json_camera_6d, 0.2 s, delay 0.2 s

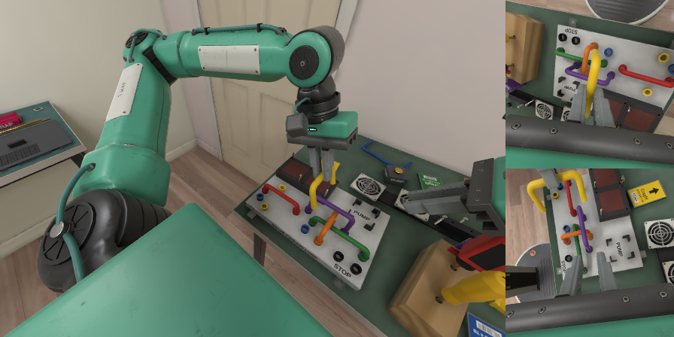R 281 57 319, -43 28 86, 70 -50 51, 20. L 141 9 377, 26 82 52, -71 -20 67, 10. Base. Camera 476, 0 -70 -71
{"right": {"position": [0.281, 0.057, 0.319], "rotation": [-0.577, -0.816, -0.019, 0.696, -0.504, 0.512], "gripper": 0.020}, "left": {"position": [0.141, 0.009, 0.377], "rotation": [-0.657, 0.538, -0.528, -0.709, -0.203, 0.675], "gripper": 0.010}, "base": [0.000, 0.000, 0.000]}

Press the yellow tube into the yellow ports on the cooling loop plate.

{"right": {"position": [0.341, 0.022, 0.398], "rotation": [-0.551, -0.834, 0.036, 0.744, -0.471, 0.475], "gripper": 0.020}, "left": {"position": [0.078, 0.011, 0.452], "rotation": [-0.658, 0.536, -0.529, -0.751, -0.416, 0.512], "gripper": 0.000}, "base": [0.000, 0.000, 0.000]}
